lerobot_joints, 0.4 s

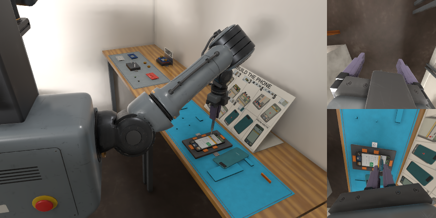R joints -23 126 -13 88 -50 34 -109, 398 -635 960, 0 0 -100, 56 -83 0, 14. L joints 21 -7 -40 87 26 -110 15, 463 -23 772, 0 0 -100, 0 -100 0, 94. Torso joints 357. Base. Camera -428 -226 1572, 82 -17 -55, -19 -98 3
{"right_j1.pos": -23.3, "right_j2.pos": 126.3, "right_j3.pos": -12.7, "right_j4.pos": 88.4, "right_j5.pos": -50.1, "right_j6.pos": 33.8, "right_j7.pos": -109.2, "right_grip.pos": 15, "left_j1.pos": 21.5, "left_j2.pos": -7.2, "left_j3.pos": -40.4, "left_j4.pos": 86.9, "left_j5.pos": 26.2, "left_j6.pos": -109.7, "left_j7.pos": 15.3, "left_grip.pos": 100, "t1.pos": 357.1, "forward.pos": 0.0, "left.pos": 0.0, "turn_left.pos": 0.0}

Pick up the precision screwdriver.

{"right_j1.pos": -22.9, "right_j2.pos": 119.1, "right_j3.pos": -4.3, "right_j4.pos": 86.2, "right_j5.pos": -61.5, "right_j6.pos": 28.4, "right_j7.pos": -61.8, "right_grip.pos": 5, "left_j1.pos": 21.5, "left_j2.pos": -7.1, "left_j3.pos": -40.4, "left_j4.pos": 87.0, "left_j5.pos": 26.2, "left_j6.pos": -109.8, "left_j7.pos": 15.3, "left_grip.pos": 100, "t1.pos": 356.9, "forward.pos": 0.2, "left.pos": 0.1, "turn_left.pos": 0.0}
